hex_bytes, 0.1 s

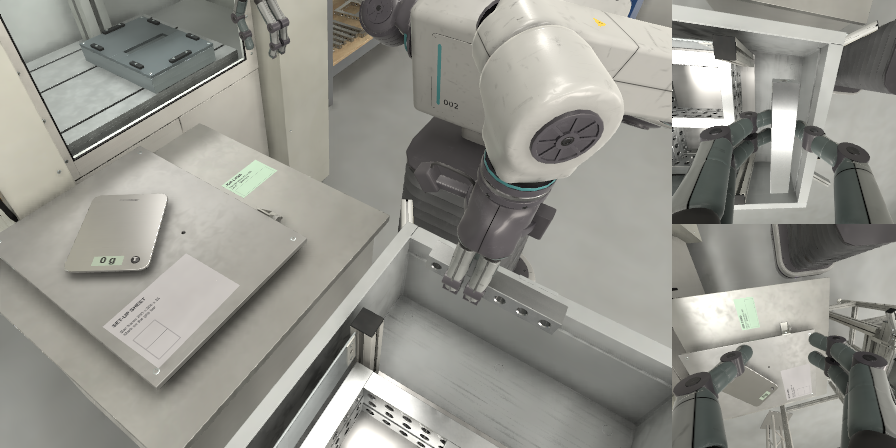R -139 439 884, 12 98 -12, 75 -18 -63, 62, tips 0 -44 146, 12 35 147, -12 35 147. L 151 418 323, 2 99 14, 54 -13 83, 17, tips 0 17 144, 12 -17 146, -12 -18 146. Camera 1529, 0 73 68, 100 0 0

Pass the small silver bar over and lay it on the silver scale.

7CD8477DB7C87EE8229608008118008008008008008008008F787A82D79085D75BFAE800800800800800800800800800
